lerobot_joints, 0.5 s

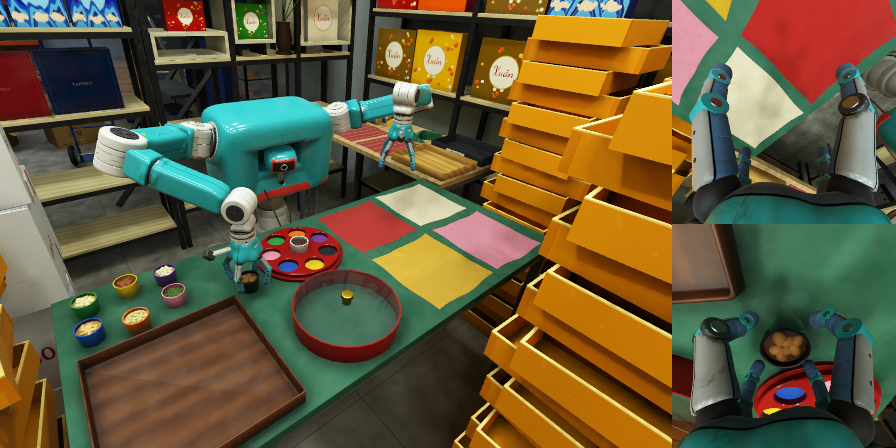R joints 97 70 -100 104 -79 69 96, 472 -304 35, -1 0 -100, -68 73 1, 73, tips 0 -43 123, 43 0 123, 0 43 123, -43 0 123. L joints 90 80 -57 119 -68 101 -27, 382 290 209, 0 0 -100, 0 -100 0, 126, tips 0 73 123, 73 0 123, 0 -73 123, -73 0 123. Torso joints 322. Base. Camera 1176 -560 648, -68 52 -52, 59 81 4
{"right_j1.pos": 97.1, "right_j2.pos": 70.2, "right_j3.pos": -99.8, "right_j4.pos": 104.0, "right_j5.pos": -78.9, "right_j6.pos": 68.8, "right_j7.pos": 96.4, "right_grip.pos": 58, "right_thumb_x.pos": 0.0, "right_thumb_y.pos": -43.2, "right_thumb_z.pos": 123.4, "right_index_x.pos": 43.1, "right_index_y.pos": 0.0, "right_index_z.pos": 123.0, "right_middle_x.pos": 0.0, "right_middle_y.pos": 43.4, "right_middle_z.pos": 123.2, "right_ring_x.pos": -43.4, "right_ring_y.pos": 0.0, "right_ring_z.pos": 122.9, "left_j1.pos": 90.4, "left_j2.pos": 80.3, "left_j3.pos": -57.2, "left_j4.pos": 119.2, "left_j5.pos": -67.9, "left_j6.pos": 101.3, "left_j7.pos": -27.1, "left_grip.pos": 100, "left_thumb_x.pos": 0.0, "left_thumb_y.pos": 72.7, "left_thumb_z.pos": 123.1, "left_index_x.pos": 72.8, "left_index_y.pos": 0.0, "left_index_z.pos": 123.1, "left_middle_x.pos": 0.0, "left_middle_y.pos": -72.8, "left_middle_z.pos": 123.1, "left_ring_x.pos": -72.8, "left_ring_y.pos": 0.0, "left_ring_z.pos": 123.1, "t1.pos": 322.0, "forward.pos": 0.0, "left.pos": 0.0, "turn_left.pos": 0.0}

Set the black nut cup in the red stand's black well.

{"right_j1.pos": 97.1, "right_j2.pos": 70.3, "right_j3.pos": -99.8, "right_j4.pos": 104.0, "right_j5.pos": -78.9, "right_j6.pos": 68.8, "right_j7.pos": 96.4, "right_grip.pos": 46, "right_thumb_x.pos": 0.0, "right_thumb_y.pos": -34.8, "right_thumb_z.pos": 123.5, "right_index_x.pos": 35.2, "right_index_y.pos": 0.0, "right_index_z.pos": 123.0, "right_middle_x.pos": 0.0, "right_middle_y.pos": 35.5, "right_middle_z.pos": 123.2, "right_ring_x.pos": -35.5, "right_ring_y.pos": 0.0, "right_ring_z.pos": 123.0, "left_j1.pos": 90.4, "left_j2.pos": 80.3, "left_j3.pos": -57.2, "left_j4.pos": 119.2, "left_j5.pos": -67.9, "left_j6.pos": 101.3, "left_j7.pos": -27.1, "left_grip.pos": 100, "left_thumb_x.pos": 0.0, "left_thumb_y.pos": 72.7, "left_thumb_z.pos": 123.1, "left_index_x.pos": 72.8, "left_index_y.pos": 0.0, "left_index_z.pos": 123.1, "left_middle_x.pos": 0.0, "left_middle_y.pos": -72.8, "left_middle_z.pos": 123.1, "left_ring_x.pos": -72.8, "left_ring_y.pos": 0.0, "left_ring_z.pos": 123.1, "t1.pos": 322.1, "forward.pos": 0.3, "left.pos": 0.0, "turn_left.pos": 0.0}
